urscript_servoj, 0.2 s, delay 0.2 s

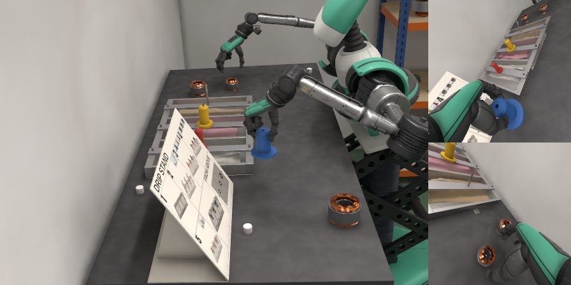R joints 105 99 -80 102 103 -64 -19, 488 -474 103, 2 -1 -100, 94 35 1, 77, tips 14 1 124, 24 93 125, 6 93 125, -10 40 66, -22 39 60. L joints 123 96 -82 122 109 -77 -11, 428 323 174, -1 1 -100, -77 64 1, 35, tips 15 -22 124, 24 -72 126, 6 -72 125, -10 -43 56, -22 -42 51. Torso joints 147. Base. Camera 539 1632 845, 2 -89 -46, -100 1 -7
servoj([1.8369, 1.7197, -1.3984, 1.7806, 1.7915, -1.1134, -0.3230]) # right
rq_move(50) # right
set_thumb([0.014, 0.001, 0.124]) # right
set_index([0.024, 0.093, 0.125]) # right
set_middle([0.006, 0.093, 0.125]) # right
set_ring([-0.010, 0.040, 0.066]) # right
set_little([-0.022, 0.039, 0.060]) # right
servoj([2.1512, 1.6757, -1.4392, 2.1225, 1.9093, -1.3466, -0.1909]) # left
rq_move(161) # left
set_thumb([0.015, -0.022, 0.124]) # left
set_index([0.024, -0.072, 0.126]) # left
set_middle([0.006, -0.072, 0.125]) # left
set_ring([-0.010, -0.043, 0.056]) # left
set_little([-0.022, -0.042, 0.051]) # left
set_torso([0.147])
set_base([0.000, 0.000, 0.0000])

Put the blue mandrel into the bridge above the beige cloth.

servoj([1.8340, 1.7194, -1.4024, 1.7798, 1.7919, -1.1086, -0.3246]) # right
set_thumb([0.015, 0.001, 0.124]) # right
set_ring([-0.010, 0.040, 0.065]) # right
set_little([-0.021, 0.039, 0.060]) # right
servoj([2.1296, 1.4659, -1.3981, 2.1507, 1.8499, -1.3008, 0.0354]) # left
rq_move(201) # left
set_thumb([0.016, -0.038, 0.120]) # left
set_index([0.023, -0.063, 0.124]) # left
set_middle([0.006, -0.065, 0.123]) # left
set_ring([-0.011, -0.043, 0.055]) # left
set_torso([0.148])
